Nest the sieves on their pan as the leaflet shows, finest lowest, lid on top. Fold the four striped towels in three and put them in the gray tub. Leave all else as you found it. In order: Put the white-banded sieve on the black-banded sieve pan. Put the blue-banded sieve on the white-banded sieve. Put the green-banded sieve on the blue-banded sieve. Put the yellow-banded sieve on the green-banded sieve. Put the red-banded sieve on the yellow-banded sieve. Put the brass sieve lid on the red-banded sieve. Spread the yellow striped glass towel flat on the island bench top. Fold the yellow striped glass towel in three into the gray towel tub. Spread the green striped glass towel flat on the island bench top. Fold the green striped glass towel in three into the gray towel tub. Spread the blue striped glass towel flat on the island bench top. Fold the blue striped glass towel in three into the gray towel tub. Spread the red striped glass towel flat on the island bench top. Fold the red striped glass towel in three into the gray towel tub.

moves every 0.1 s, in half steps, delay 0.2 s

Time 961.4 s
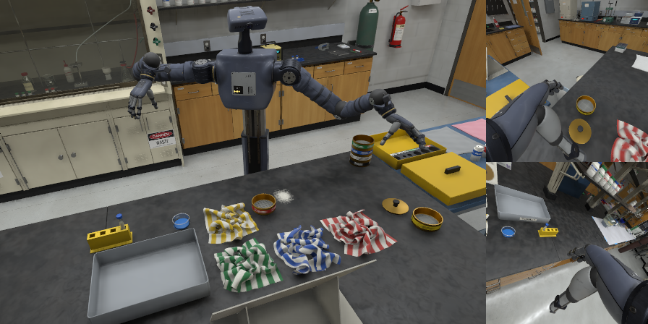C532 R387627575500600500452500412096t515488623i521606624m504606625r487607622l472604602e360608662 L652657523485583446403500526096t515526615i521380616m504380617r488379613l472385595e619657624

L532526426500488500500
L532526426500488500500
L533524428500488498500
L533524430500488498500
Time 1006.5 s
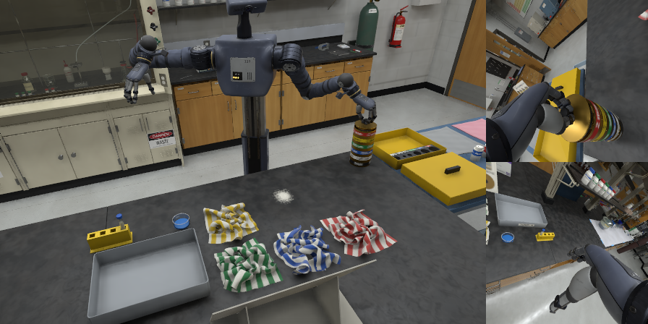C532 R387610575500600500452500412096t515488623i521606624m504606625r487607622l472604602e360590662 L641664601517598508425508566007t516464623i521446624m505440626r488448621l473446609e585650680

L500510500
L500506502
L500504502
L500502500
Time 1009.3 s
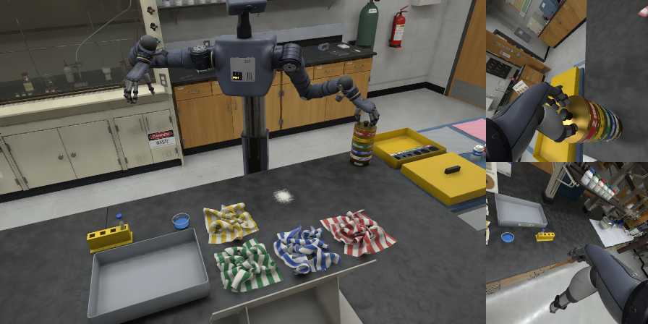C532 R387609575500600500452500412096t515488623i521606624m504606625r487607622l472604602e360590662 L641667601517598508425507566045t514484624i521425625m505423625r487422621l473425610e583651680

Lt502504500i500499500
Lt502502500
hold
Lt502500501
hold
L500500500t502499501
L500490500t502498500
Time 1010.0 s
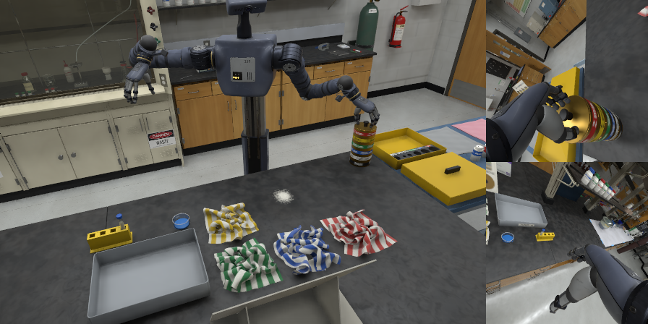C532 R387609575500600500452500412096t515488623i521606624m504606625r487607622l472604602e360590662 L641667601517598509425507566051t515488624i521422625m504422625r487422622l473420609e583651680

L500476500
R506502496 L498452494t500497500
R513508491 L495436482500504502500t499498500
R530518478500498500500 L487452455498508504500e561486466
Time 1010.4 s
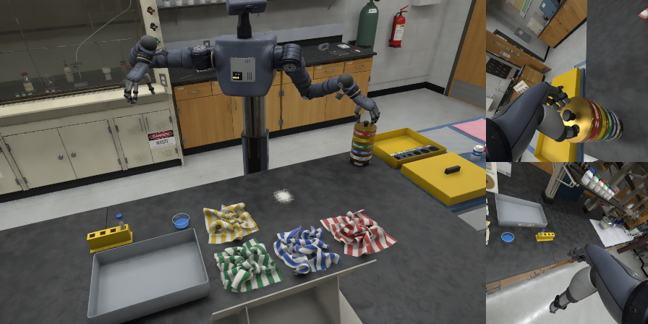C532 R387609575500600500452500412096t515488623i521606624m504606625r487607622l472604602e360590662 L641663601517598509425507565049t516486624i521422625m504422625r487422622l473420609e585650680

R549526463500496500500 L479478428498512506500t499499500e560492452
R557530458 L476492414499514508500
R559532456500496500500 L476496412497514508500
R557532458500496500500 L476496416497514508500
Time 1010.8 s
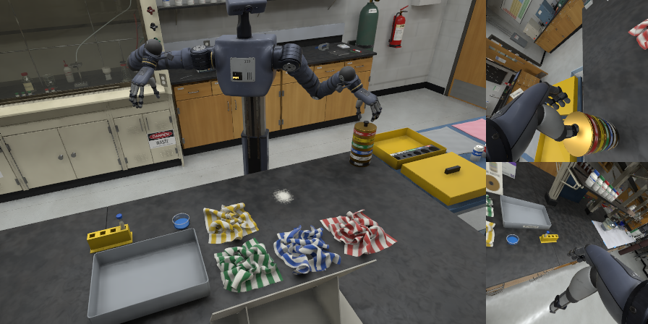C532 R395614570500600500454500411096t515488623i521606624m504606625r487607622l472604602e360592654 L637654590514599506429506571047t515485625i521422625m504422625r487422622l473420609e597648673

R555530462 L474494420497514508500
R555530464500498500500 L474494418497514508500
R557532462500496500500 L476496416497514508500
R557532460500496500500 L476496416495514508500
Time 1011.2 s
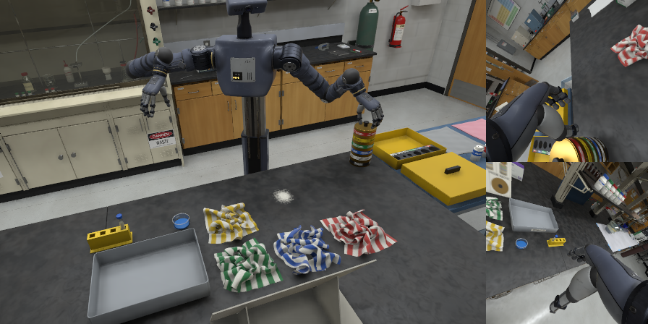C532 R408621560500600500455500410096t515488623i521606624m504606625r487607622l472604602e362597638 L632653571509600503437503578047t515484625i521422625m504422625r487422622l473420609e607648658

R557530460500496500500 L474496416495516508500e528482440
R557530462500496500500 L470496420497516508500
R555530466498496500500 L463496427497516508500
R548528473498494500500 L444498442498518504500
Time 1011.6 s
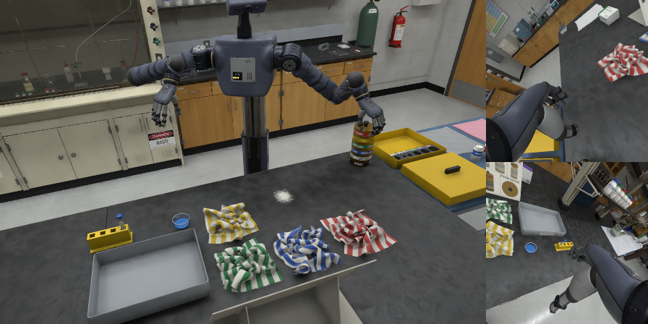C532 R420628552500600501458500409096t515488623i521606624m504606625r487607622l472604602e368601624 L626652552503600501446501584047t515484625i521422625m504422625r487422622l473420609e614645644

R544526481500492500500 L427498457498522502500
R541524487500490500500 L418498468498524502500
R539522489500490500500 L416498472498522500500
R539522487500490500500 L416500472498522500500
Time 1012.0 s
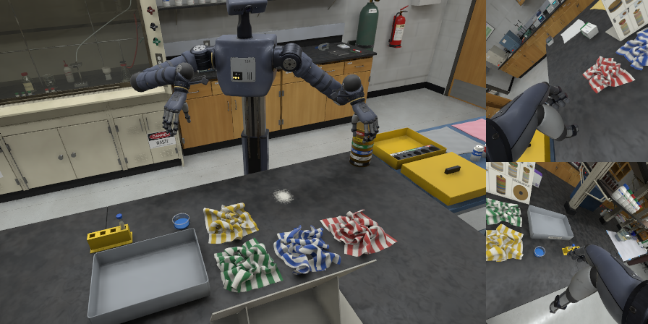C532 R431634546500600501463500407096t515488623i521606624m504606625r487607622l472604602e374605613 L612652540500600500460500592047t515484625i521422625m504422625r487422622l473420609e618641632

R539522487498490500500 L416500472500524502500
R539522487498490500500 L418500470500524502500
R539522487500492498500 L418500470500522500500e506482452
R539522487500492498500 L418498472498522500500
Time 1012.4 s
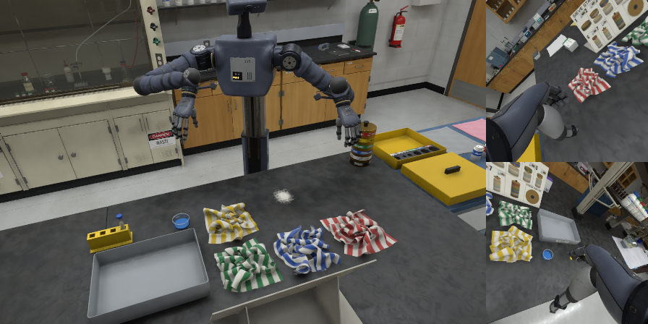C532 R440639543499600500470500405096t515488623i521606624m504606625r487607622l472604602e379608608 L593652533500600500477500597047t515484625i521422625m504422625r487422622l473420609e619639624

R539524487500490500500 L416498472498524502500
R541524487500490500500 L416500470500524502500
R541522487500490500500 L418500470500522502500
R539522487500490500500 L418500470500522502500
